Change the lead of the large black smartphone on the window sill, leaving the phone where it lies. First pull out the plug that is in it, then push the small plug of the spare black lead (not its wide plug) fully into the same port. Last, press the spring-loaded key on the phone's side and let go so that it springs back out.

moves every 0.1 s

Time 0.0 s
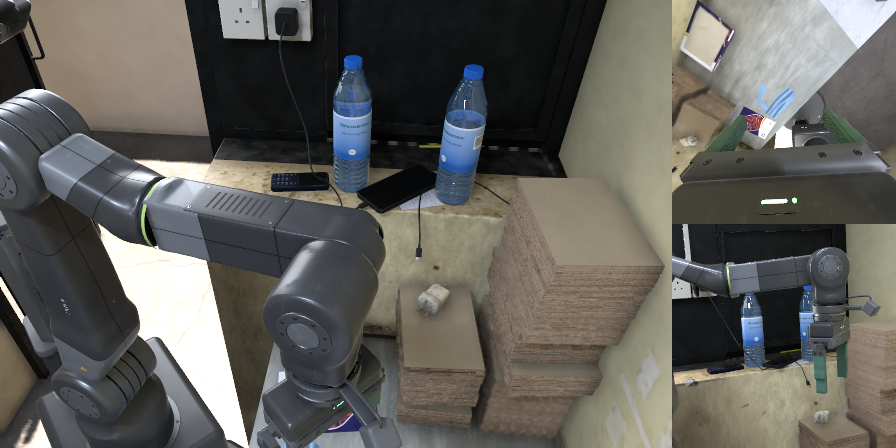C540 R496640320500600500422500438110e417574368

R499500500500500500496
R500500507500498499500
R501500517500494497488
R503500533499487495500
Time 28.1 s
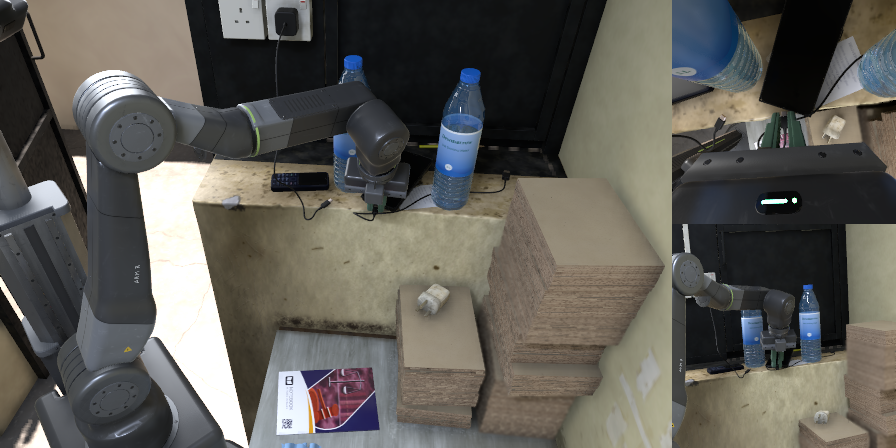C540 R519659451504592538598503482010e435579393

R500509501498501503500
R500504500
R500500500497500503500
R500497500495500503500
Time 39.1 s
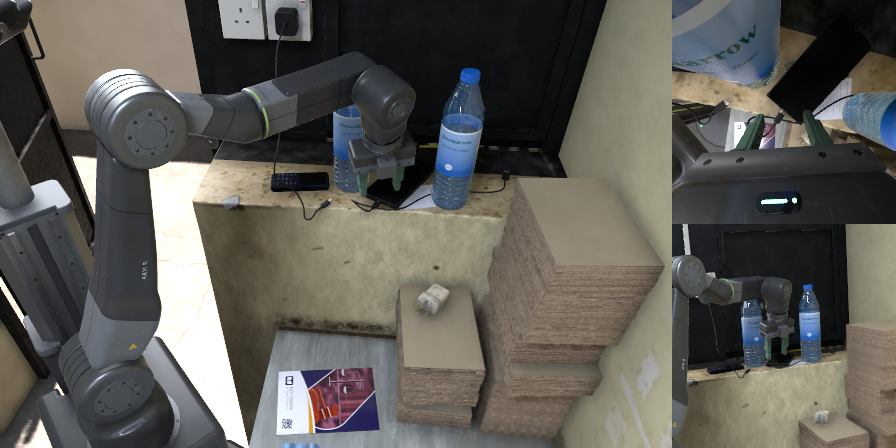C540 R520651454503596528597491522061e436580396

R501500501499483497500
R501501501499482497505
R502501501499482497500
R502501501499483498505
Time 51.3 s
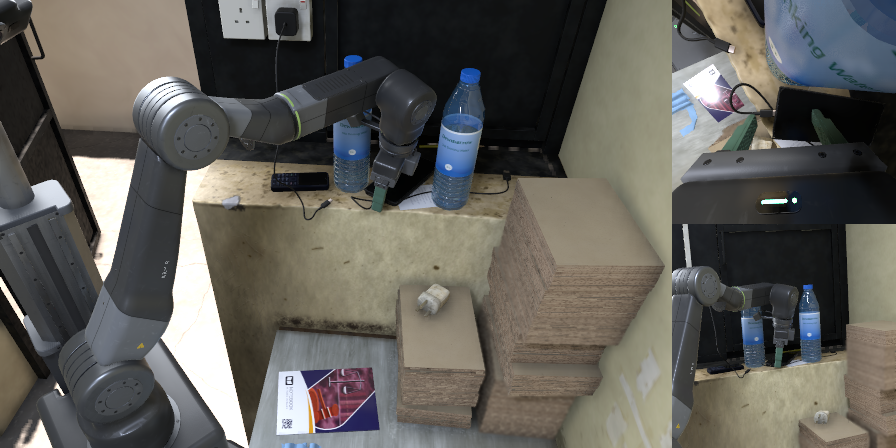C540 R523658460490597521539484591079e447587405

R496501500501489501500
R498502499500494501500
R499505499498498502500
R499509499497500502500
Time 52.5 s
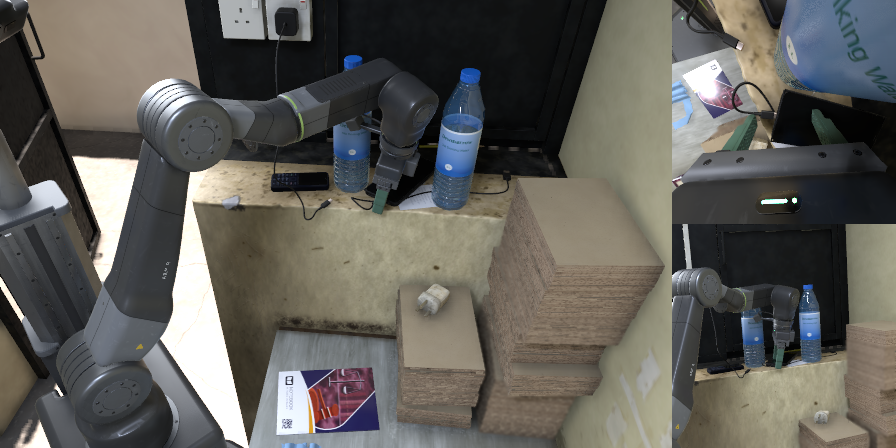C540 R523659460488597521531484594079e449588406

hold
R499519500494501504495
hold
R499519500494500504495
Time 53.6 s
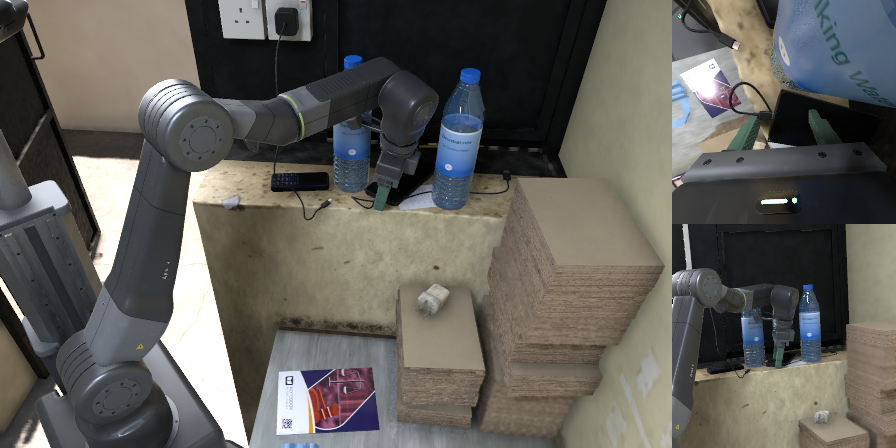C540 R523659461488597521531483594070e449588406

hold
R499520500495501503494
hold
R500520501496500503500
hold
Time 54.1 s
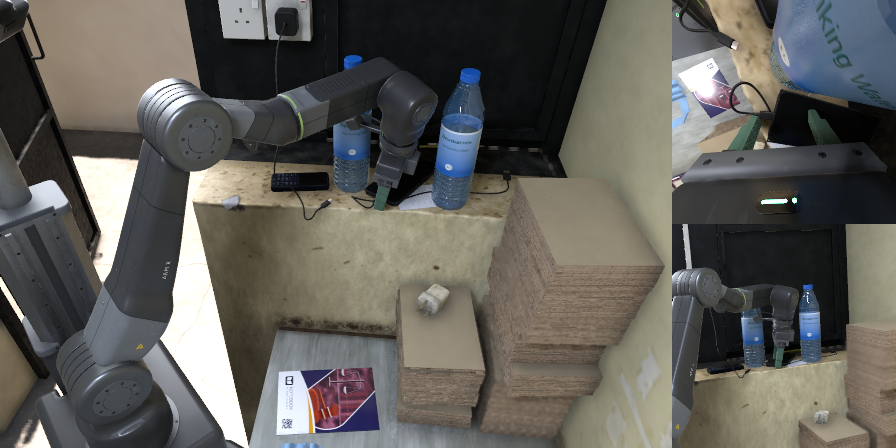C540 R523659461489597522530482594069e449588406

hold
R499519500494501504500
R499519500494501504506
hold
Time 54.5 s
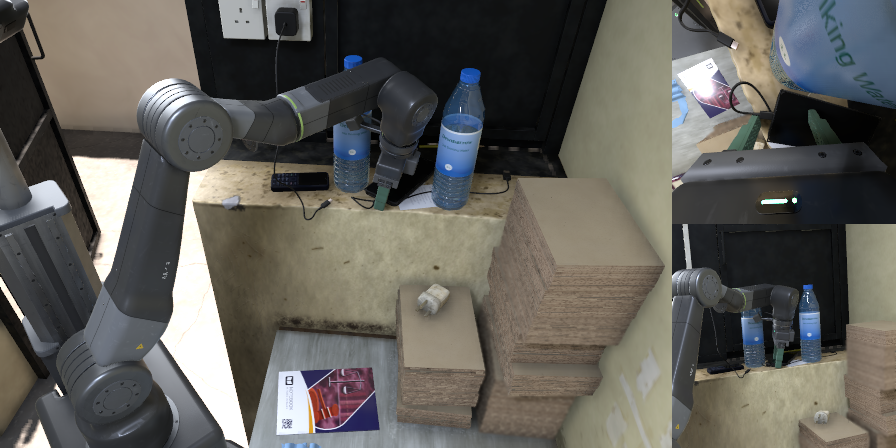C540 R523659461489597522531482593069e449588406

hold
hold
hold
R499516500495501504510
R498513499
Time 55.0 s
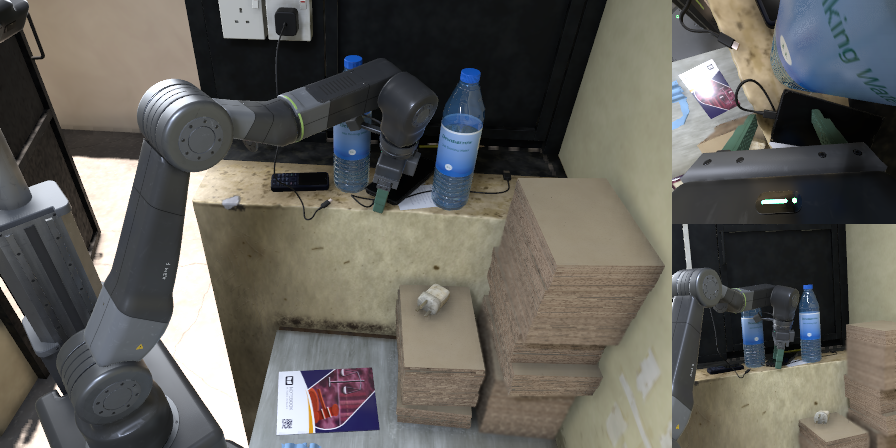C540 R523659461488597522531482593079e449588406

R499509500
R498507500496501502500
R497507499
R495507497497502502493
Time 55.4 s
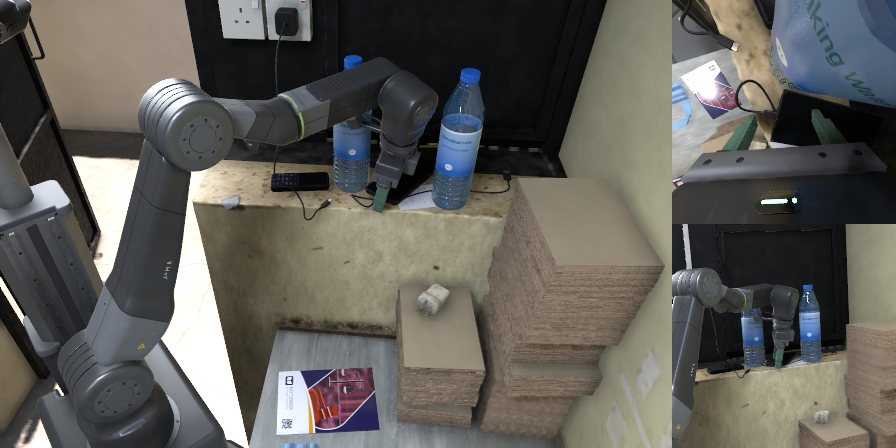C540 R523659461488597521533484593079e448588406

R492507494497504502500
R489507491498506502500
R488507489498507502500
R489508488497507502500
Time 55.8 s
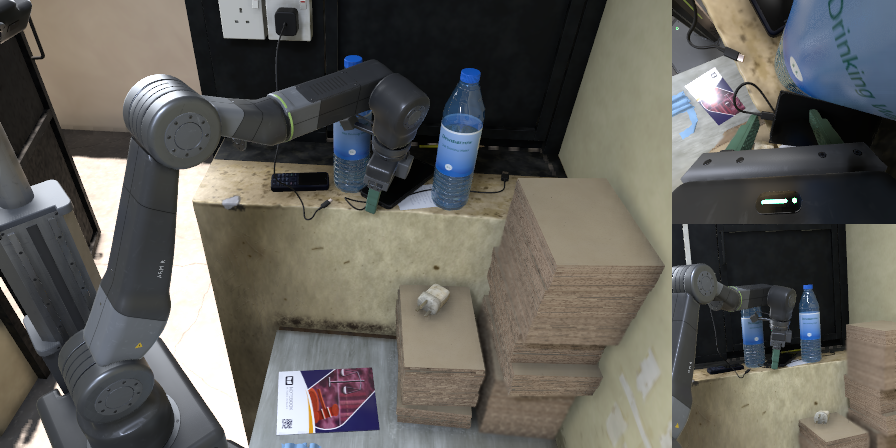C540 R520659459490597523541483590072e445585403

R490508489497506502500
R490507489497506502500
R491507490497505502500
R493507493497504502500
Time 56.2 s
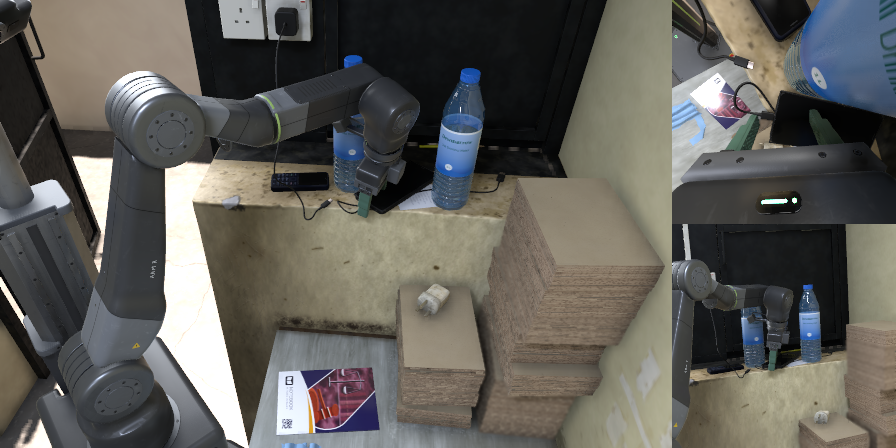C540 R517659456492597523548483586072e441583400

R496507495
R497507496
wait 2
R498505497498499502500
R498502498
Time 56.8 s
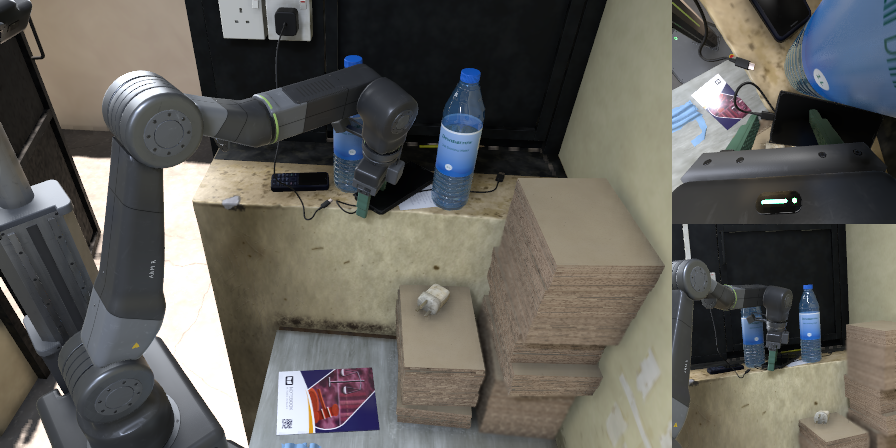C540 R517659455492597523548483586072e440582399

R499495499499499501500
R499488500501500500495
R502484501504508503500
R505485501506517508493
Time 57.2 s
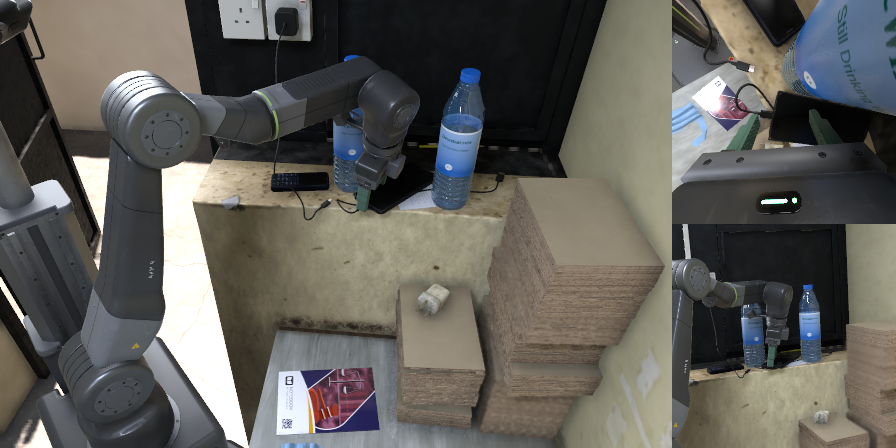C540 R517654456492596526552482584071e440582399

R508491501508522511500
R508495502509524511493
R508497502510525511500
R508498502510525511495
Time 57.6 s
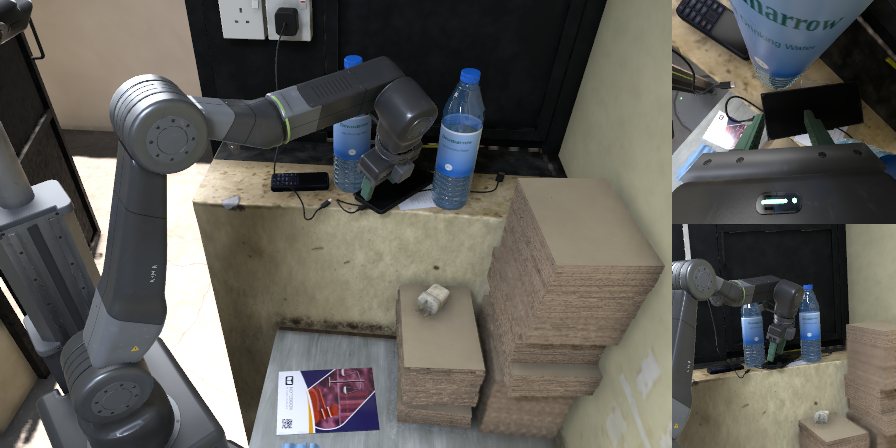C540 R520652457488590542580484557057e443583396

R509498502510525510500
R509498503510525510496
R510498503510525511500
R511499503510525511496
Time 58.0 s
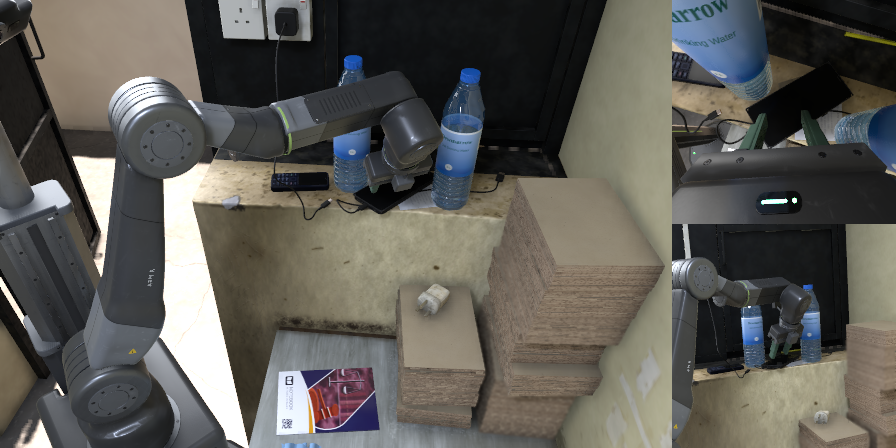C540 R525651459493581558598493521048e443582393

R511500503509525511500
R510499504509525511496
R511499504510525511500
R512499504510525510496
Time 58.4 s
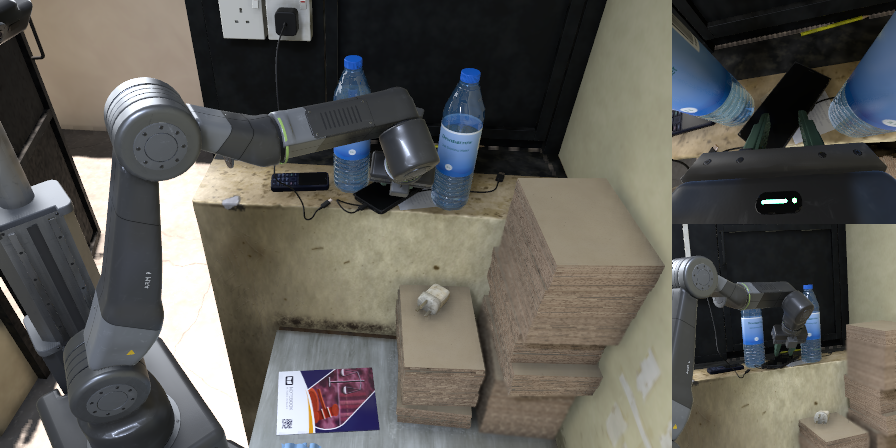C540 R530651461505571570598510482040e442581391

R512500504509525510500
R512501504509524510500
R514502507509522509500
R515504509507518508500
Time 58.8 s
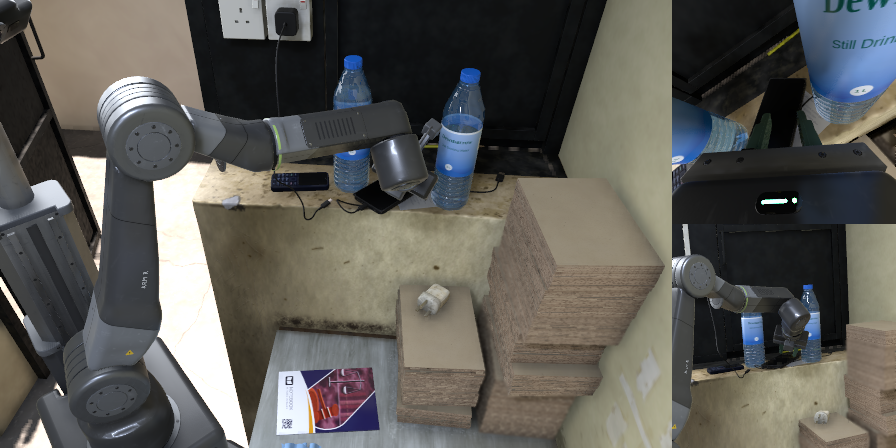C540 R536651463521563574583529452036e441581391

R512504508504510504500
R507503505501503501497
R502500502
hold
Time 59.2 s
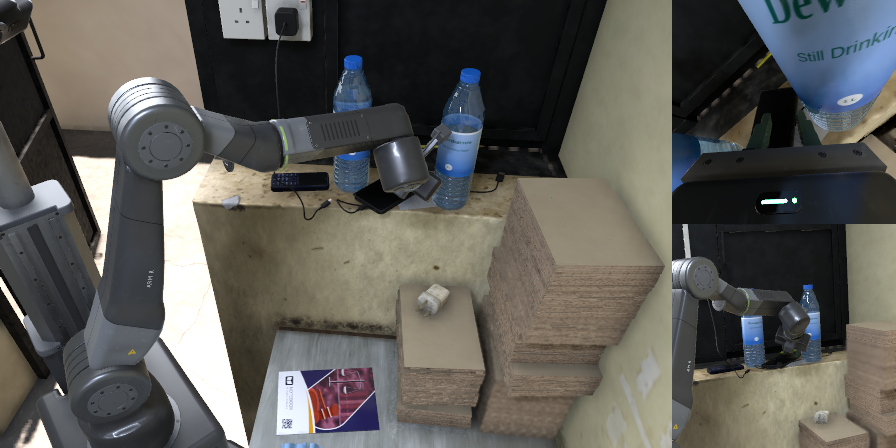C540 R540653466525562574577534445033e443582392

hold
hold
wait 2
R500501499
R500503500
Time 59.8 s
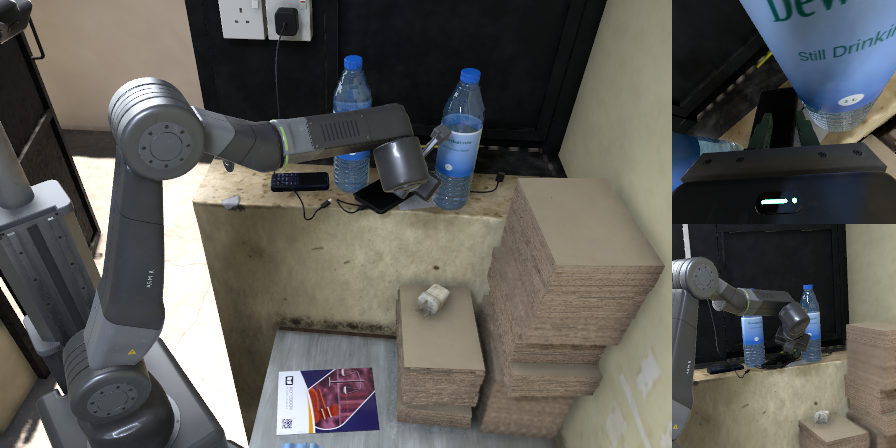C540 R540653466525562574577534446033e443582392

R500505500
R500507500
R500508500
R501507500
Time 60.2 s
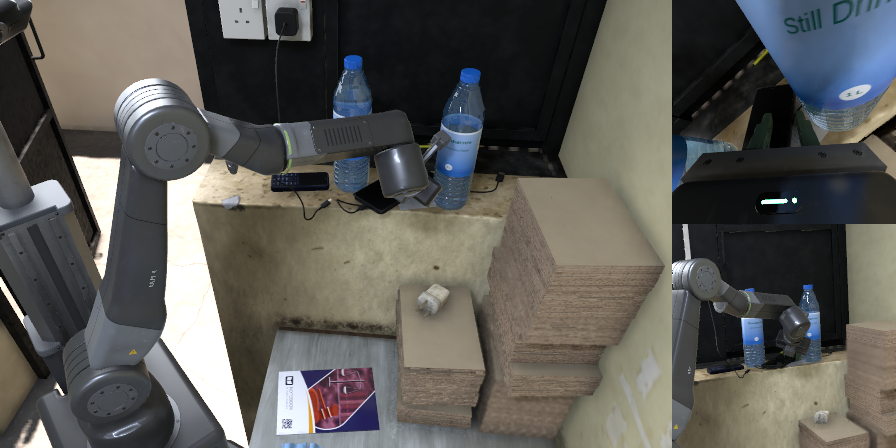C540 R541657467525562574577534446033e444582393

R501505499
R500504499
R499504499500501500500
R499504500500501500497
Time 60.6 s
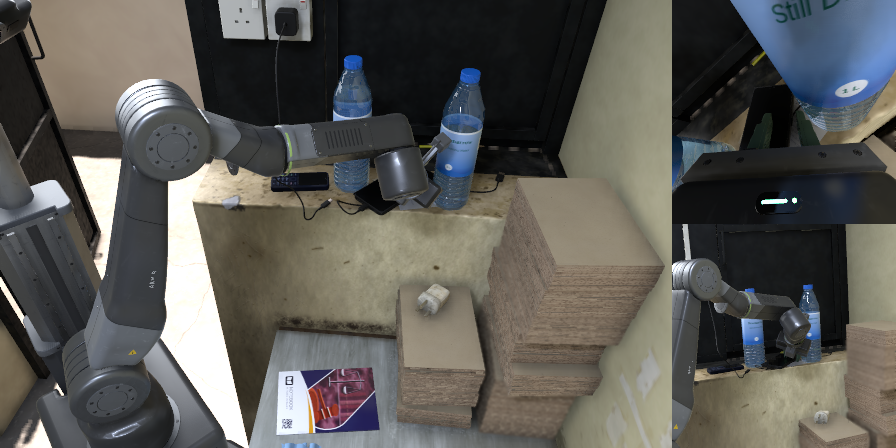C540 R541657467526561575576534445034e445583393

hold
hold
hold
hold
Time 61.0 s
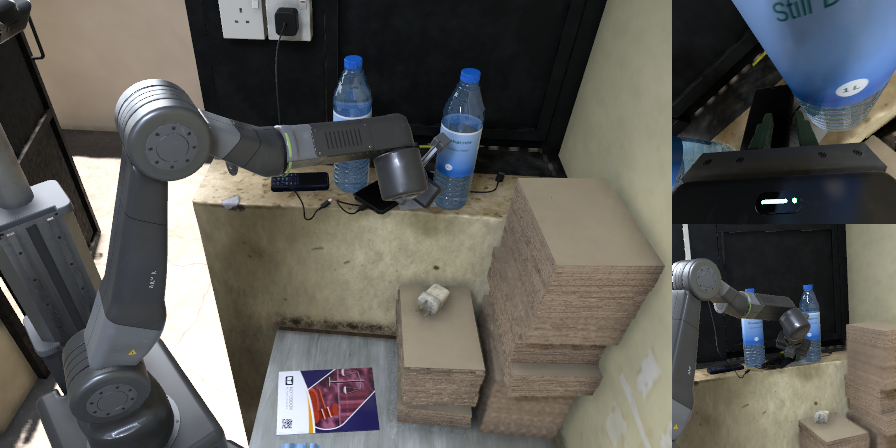C540 R541657467526561575576534445031e445583393

R499504499499499501497
hold
R499504499498500500497
hold
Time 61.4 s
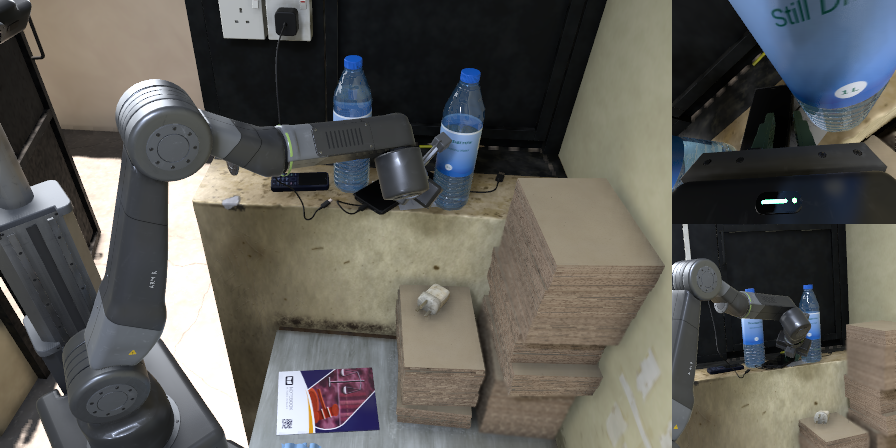C540 R541657467526561575576535445026e445583393

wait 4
R499505499499500500497
hold
hold
R499505500
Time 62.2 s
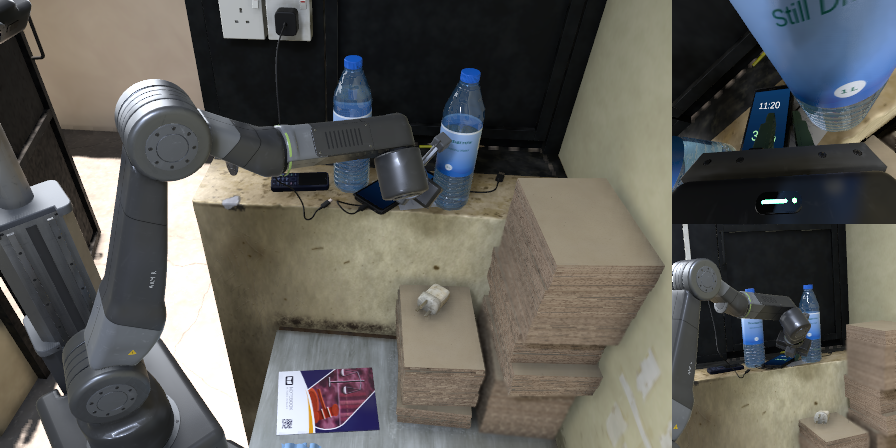C540 R541657467526561575576534445024e445583393

hold
hold
R499503499499500500506
R499500499
R498497498
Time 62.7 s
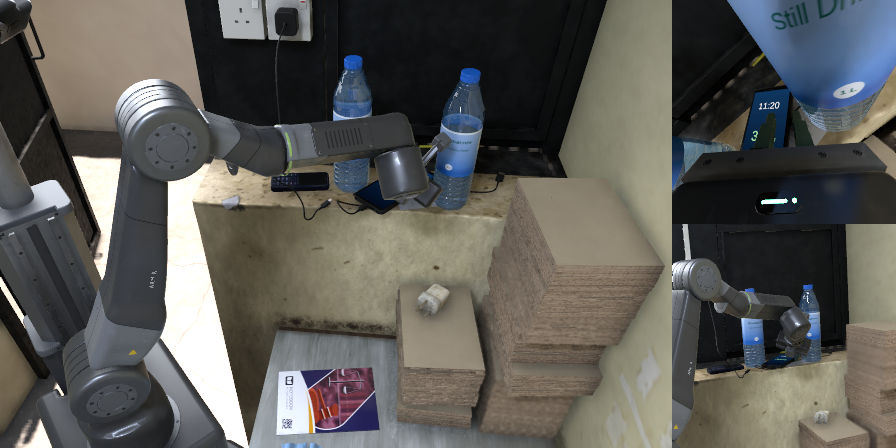C540 R541657467526561575576534445023e445583393

R497495497499499500508
R494490494498499500500
R492486489497500500507
R488483483494500500500
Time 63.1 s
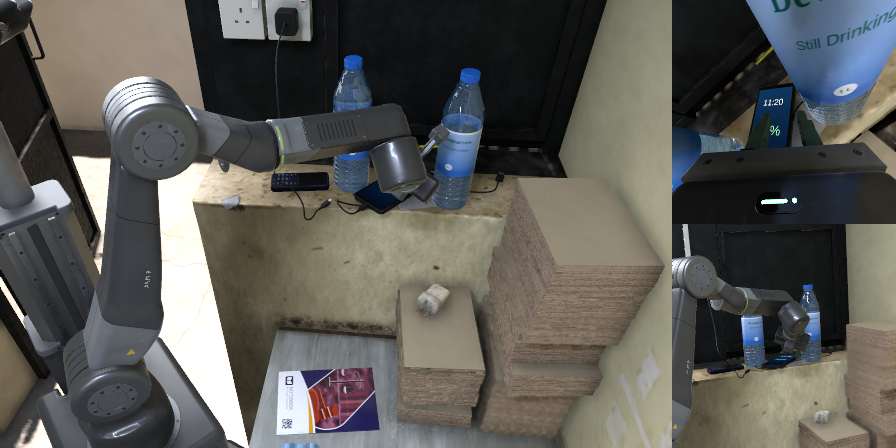C540 R539652463526564572577532444038e441581392

R485482476491499499509
R484482471489498499500
R485481467488498499509
R487480465487499499500
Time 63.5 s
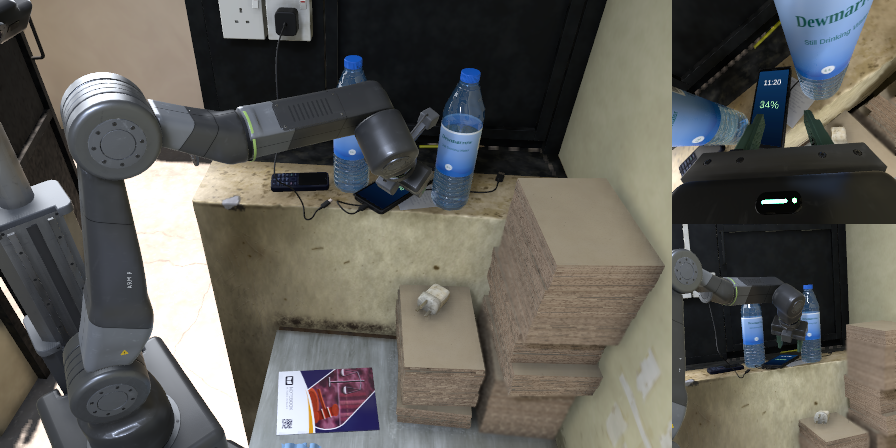C540 R532644450525575562578522442056e432577386

R488481466488499499504
R491485474491499500500
R494491483494499500500
R497496491
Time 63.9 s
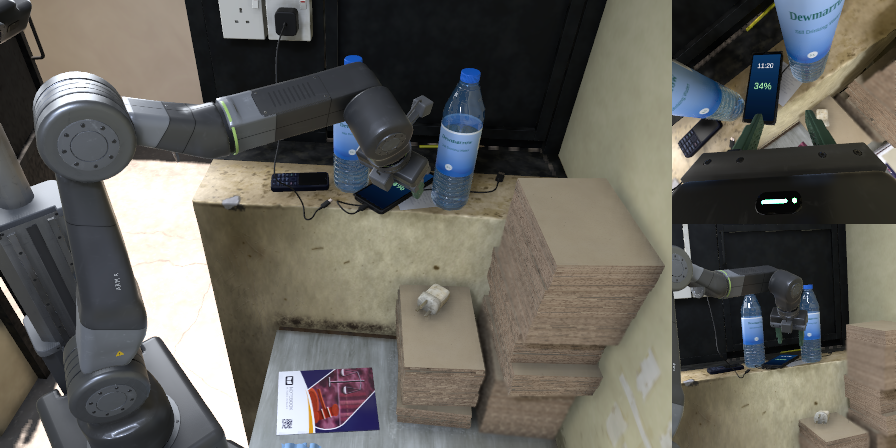C540 R529638441525581552579514441060e426576383

R499499496499500500500
hold
hold
hold
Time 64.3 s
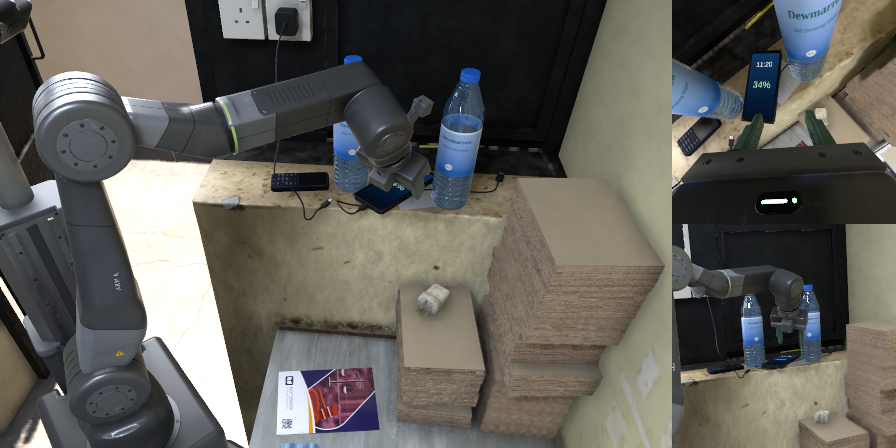C540 R529638440525582552579514441060e426576383

hold
hold
hold
hold
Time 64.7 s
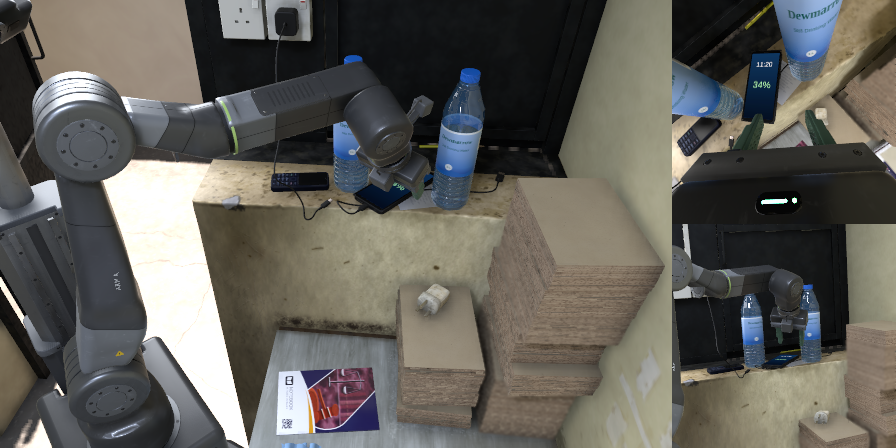C540 R529638440525582552579514441060e426576383

done
